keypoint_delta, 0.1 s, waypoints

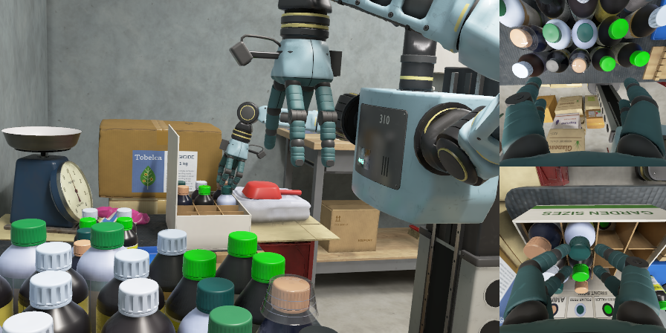R -53 329 1544, -26 96 -7, 24 0 -97, 33, tips 19 -24 131, 19 24 131, -19 24 131, -19 -24 131. L 65 89 652, 0 100 0, -21 0 98, 112, tips 19 66 131, 19 -66 131, -19 -66 131, -19 66 131. Base. Camera 1226, 1 18 98, 100 -6 0

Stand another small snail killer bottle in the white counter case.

R495484479500499495498499504t500500500i500501500m500500500r500500500 L500500500500500499500500499 B500500500
